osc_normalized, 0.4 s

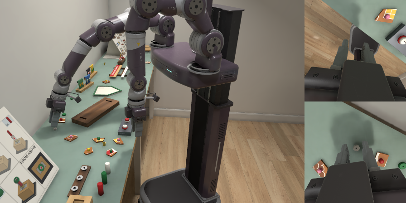R 648 -126 42, 33 4 -94, 11 -99 0, 32. L 343 165 89, 1 0 -100, -7 -100 0, 32. Base. Camera 655 983 678, -37 -81 -46, -91 42 1

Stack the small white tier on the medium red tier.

[0.000, 0.003, -0.100, 0.000, 0.000, 0.000, 0.33, 0.000, 0.000, 0.000, 0.000, 0.000, 0.000, 0.33, 0.000, 0.000, 0.000]
